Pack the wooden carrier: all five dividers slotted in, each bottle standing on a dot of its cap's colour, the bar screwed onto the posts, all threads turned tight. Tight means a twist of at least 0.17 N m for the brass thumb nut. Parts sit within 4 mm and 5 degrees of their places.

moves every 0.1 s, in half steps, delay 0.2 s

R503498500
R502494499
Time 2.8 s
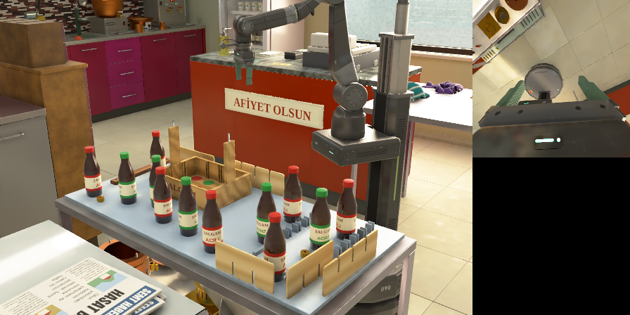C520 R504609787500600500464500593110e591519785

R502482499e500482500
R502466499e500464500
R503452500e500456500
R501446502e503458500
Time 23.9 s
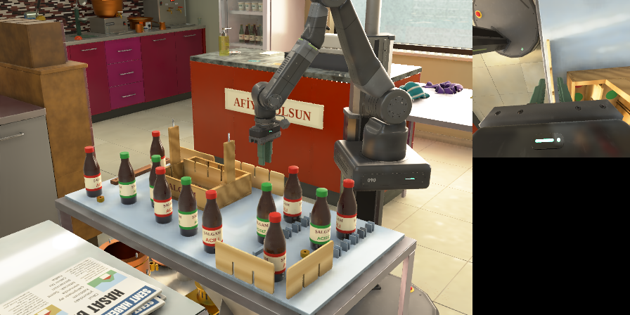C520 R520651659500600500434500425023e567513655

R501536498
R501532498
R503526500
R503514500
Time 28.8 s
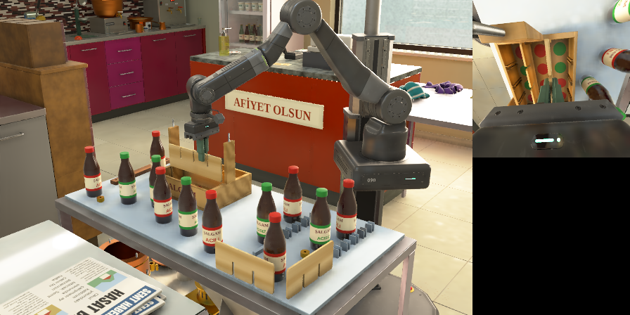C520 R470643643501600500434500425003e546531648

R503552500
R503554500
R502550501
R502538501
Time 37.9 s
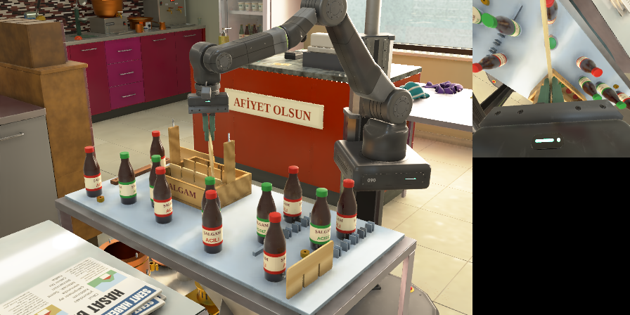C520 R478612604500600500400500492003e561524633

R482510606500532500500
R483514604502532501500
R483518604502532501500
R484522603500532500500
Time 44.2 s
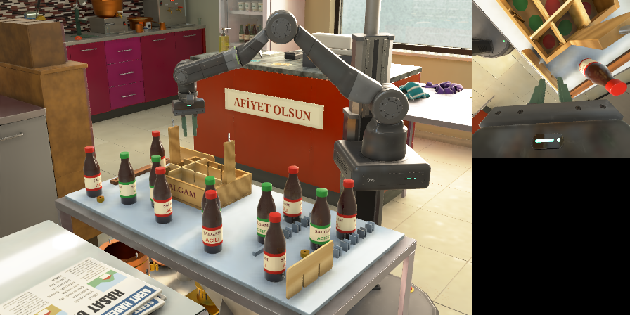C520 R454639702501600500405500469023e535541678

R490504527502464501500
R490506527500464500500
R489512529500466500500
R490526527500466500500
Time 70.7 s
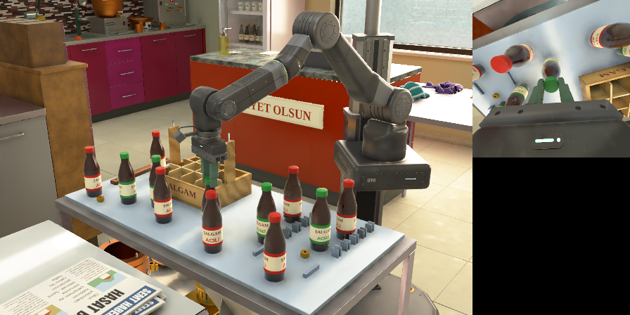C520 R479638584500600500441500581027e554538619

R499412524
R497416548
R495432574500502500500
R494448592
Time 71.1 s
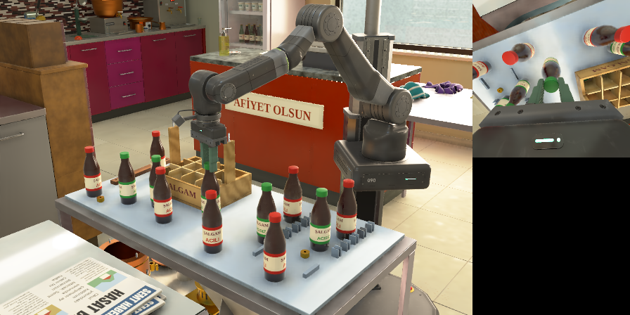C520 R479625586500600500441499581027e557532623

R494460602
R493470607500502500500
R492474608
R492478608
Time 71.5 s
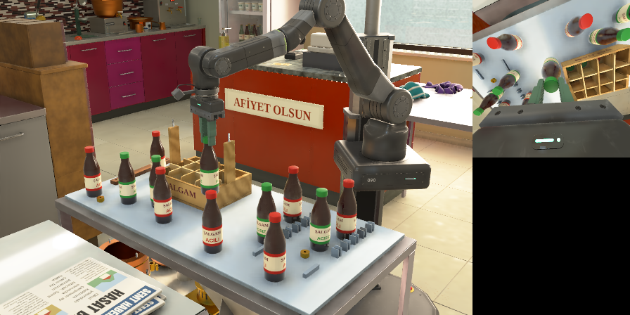C520 R477613604500600500442500581027e560524634

R493480607
R493480607500502500500
R493478607
R493480607500502500500
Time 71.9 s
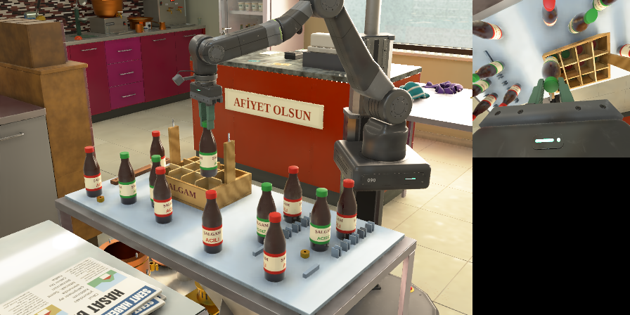C520 R475609628500600500443500582027e561519646

R493482607
R493482607
R494488602
R495506584500502500500
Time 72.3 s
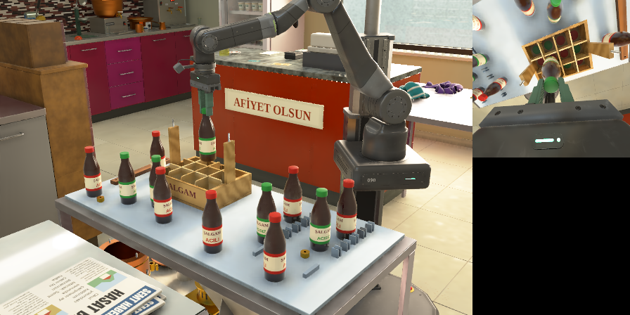C520 R473605652500600500444500583027e561516656

R496526562
R498538536
R501536516
R502522504
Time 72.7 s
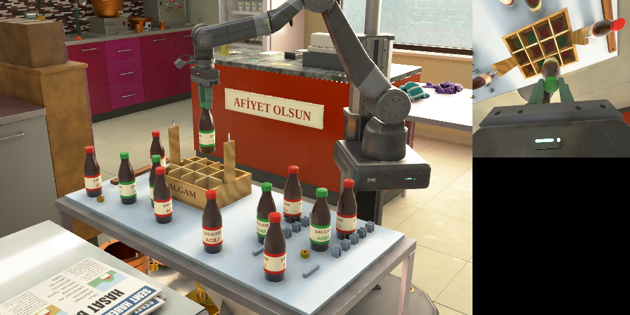C520 R472607671500600499445501583027e559517664

hold
hold
hold
hold
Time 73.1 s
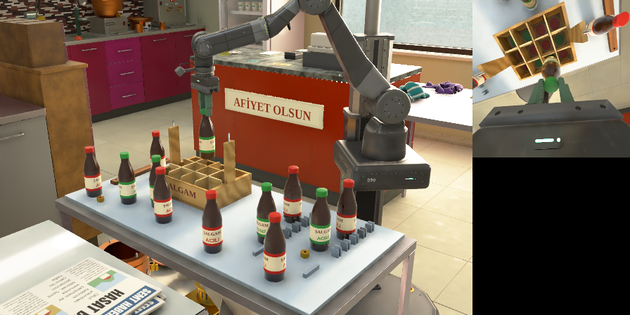C520 R471612673500600500445500583027e557518665

hold
R504498495
hold
R502496497
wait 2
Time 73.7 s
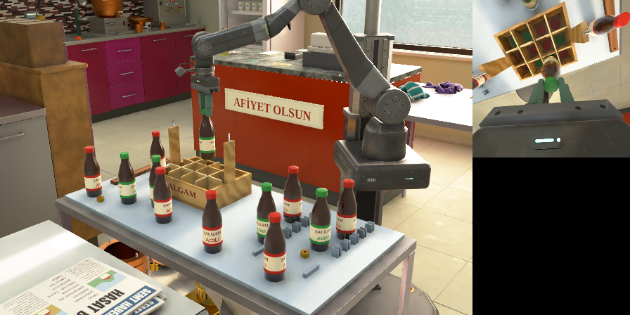C520 R471612673500600500445500583027e557518664

R503508500
R503520500502500501500
R503526500
R504526498
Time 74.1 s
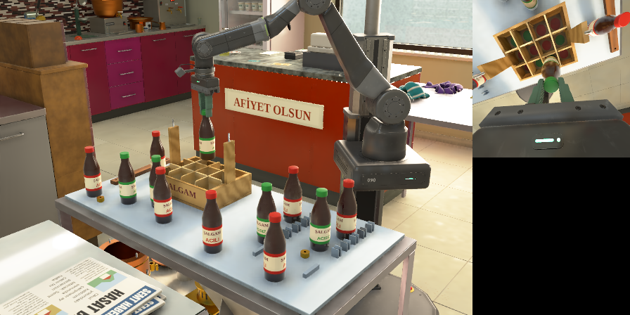C520 R471614673500600500445500583027e557518664

R503532500
R501540498
R501550498
R503552500
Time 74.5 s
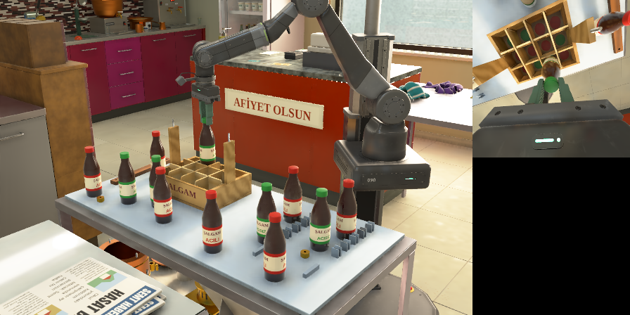C520 R471621673500600500445500583027e555520664

R503548500
R503542500
R503530500
R503520500500500500515
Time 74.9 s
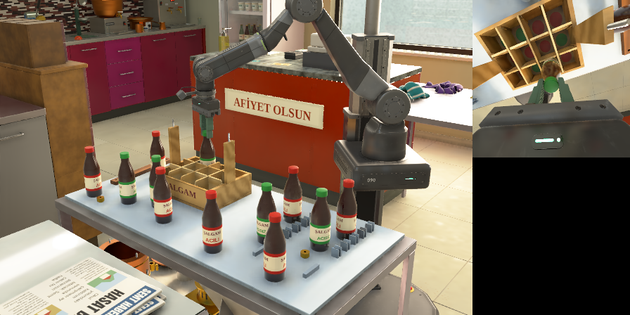C520 R471633673500600500445500583027e551524664

hold
hold
R501500498
hold
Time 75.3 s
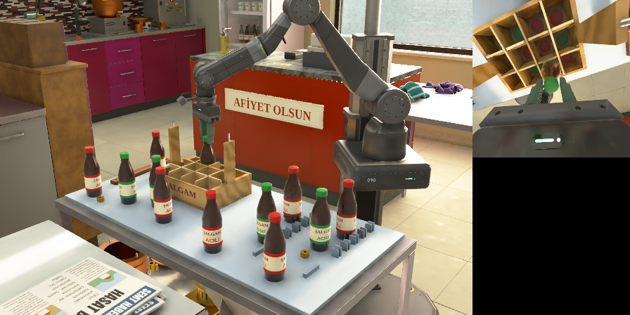C520 R471636673500600500445500583042e549526663

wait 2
R503480500
R502458497
R504432495
R507418488
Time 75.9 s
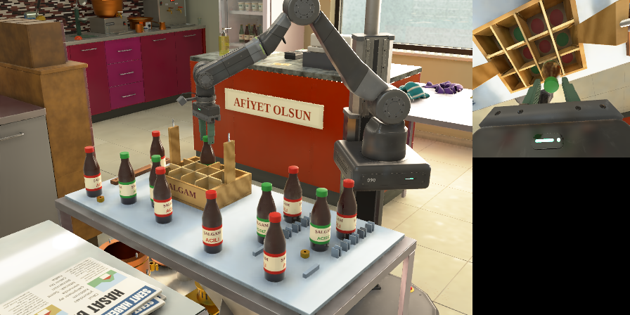C520 R471635672500600500445500583042e549525663

R517420467
R526434447
R536454425500498500500
R544470411
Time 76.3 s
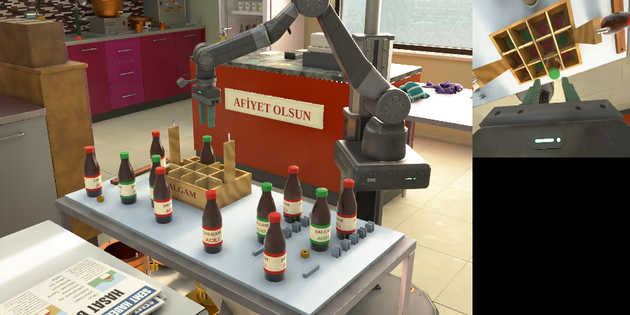C520 R473619669499600500445500583042e556519663

R547480403
R548486401
R548492401498498499500
R547498403
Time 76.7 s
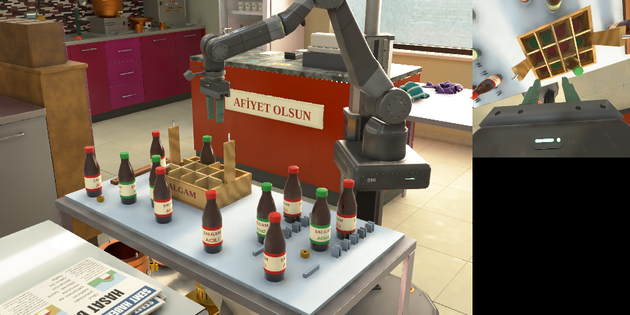C520 R481611651499600500444499583042e566513656

R545502402
R547504400500498500500
R547506403
R547510403
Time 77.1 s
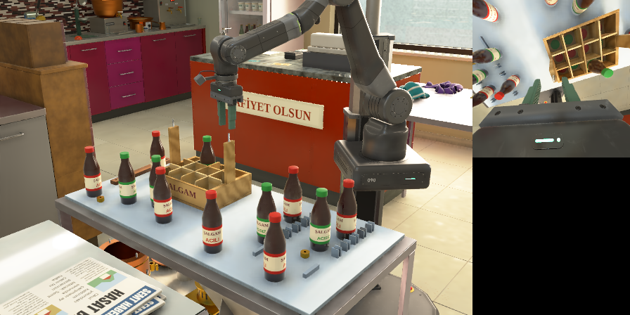C520 R491611629500600500443500582042e573511648

R547512403
R547514403
R546514404498498499500
R546512404
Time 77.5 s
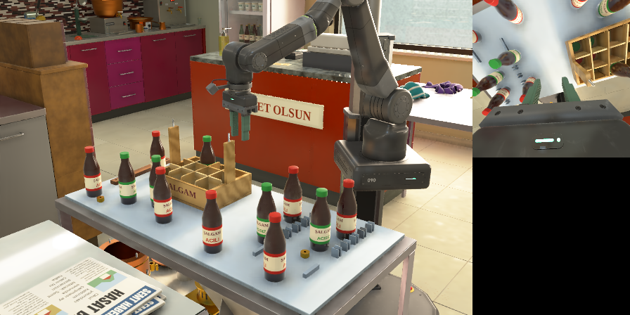C520 R501613607500600500443499582042e577511639

R547514406
R546518407
R538532421
R528546441500498500500
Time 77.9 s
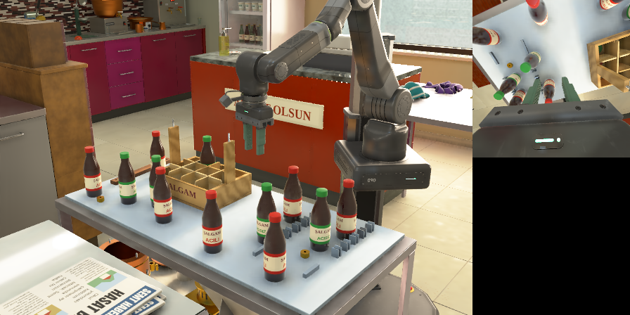C520 R511617586500600500442500581042e580514629

R518546466
R509540484
R505522496
hold
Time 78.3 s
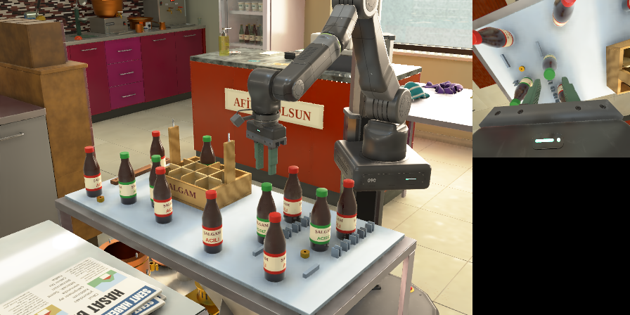C520 R517625572500600501441499581042e580518620

hold
hold
hold
hold
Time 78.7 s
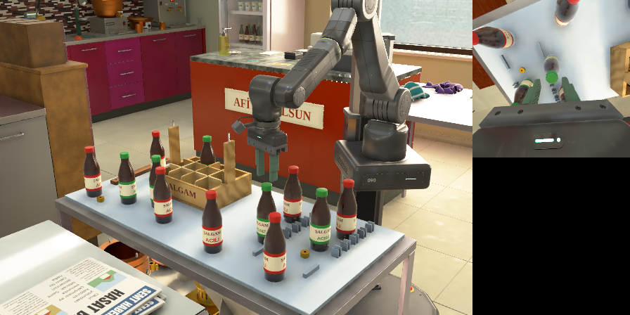C520 R518628571500600500441500581042e579519619

R502498504
R501498506
R501498506
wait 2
R502510501
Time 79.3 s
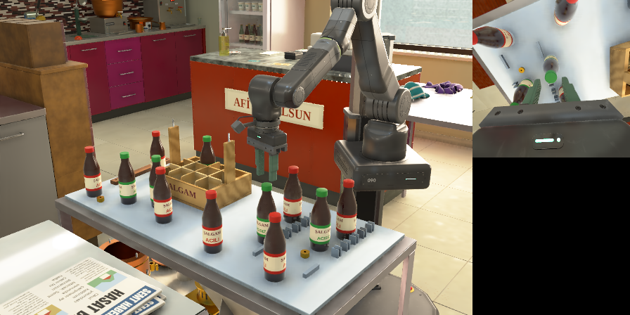C520 R518628572500600500441500581042e579519619

R502522501
R502530501
R502530501
R502528501
R502524501
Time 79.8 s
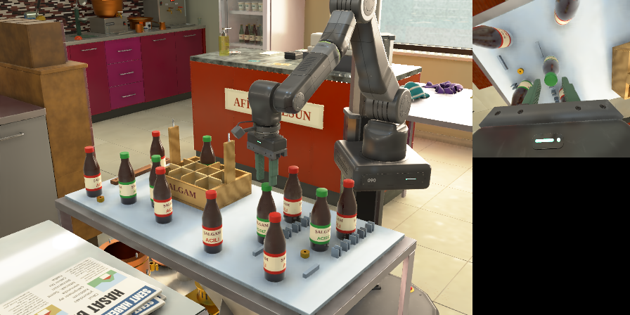C520 R518633572500600500441500581042e578521618

hold
R502502501
R502498501
hold
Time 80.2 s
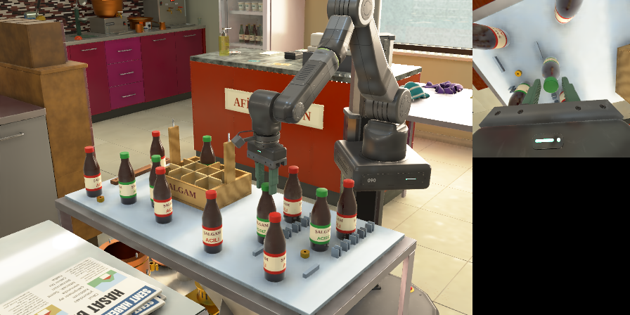C520 R518638572500600500441500581042e577523616

R503498502497502500460
R503498502497502500460
R500498503500500500460
hold
R502498501500500500463
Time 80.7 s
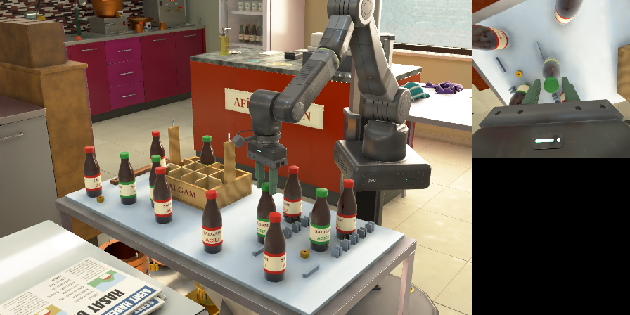C520 R518638572500600499442501581042e577523616

R503498502
R503496502
R503480502
R500458503
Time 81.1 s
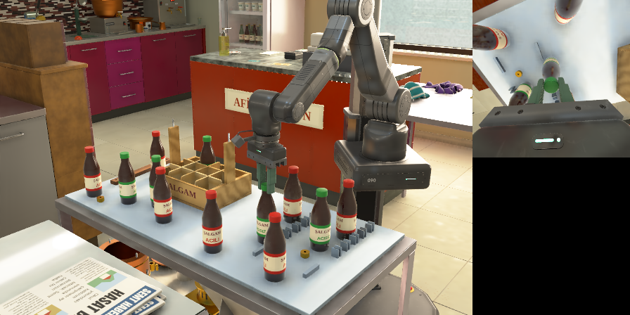C520 R518638572500600500442500581027e577523616

R498432509500502500500
R496410519500504500500
R488404536499508502500
R481410556499514502500
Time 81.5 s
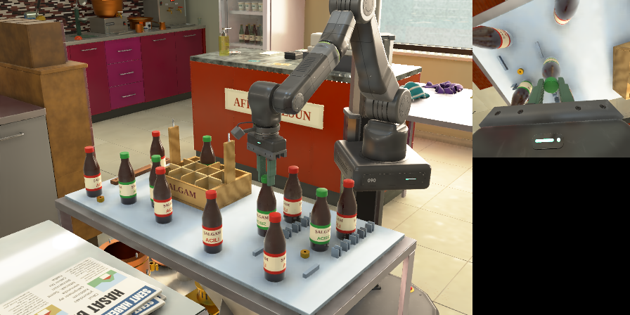C520 R517630572500600500442500582027e579520619

R477420568500518500500
R474424573500518500500
R473426574500518500500
R474426575500520500500
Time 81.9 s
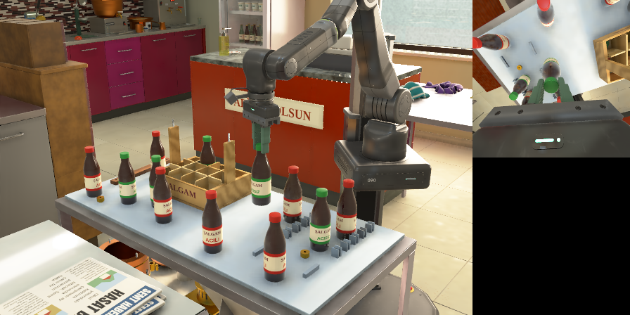C520 R513611583500600500450500587027e583512630

R474426575500520500500
R474426575502520501500
R474426575502520501500
R474428575500520500500
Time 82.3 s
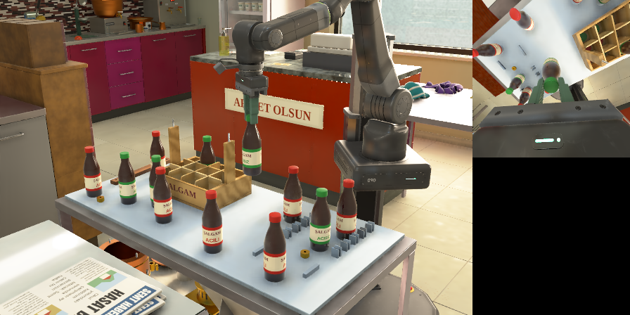C520 R507595599500600499464501593027e585507641

R473428574499518502500
R473430577499520502500
R471440583500522500500
R469454589500522500500
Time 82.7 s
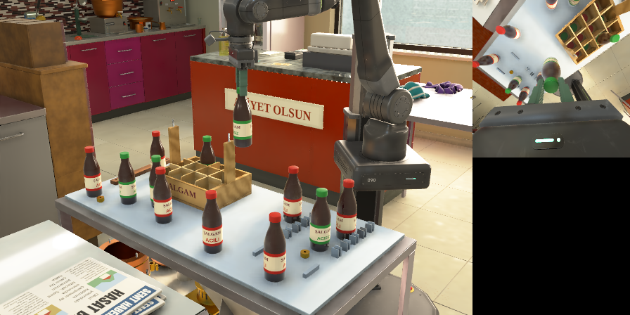C520 R501579616500600499478501598027e586505649

R465474594502524501500
R465492594502524501500
R471520583500522500500
R476546569500518500500
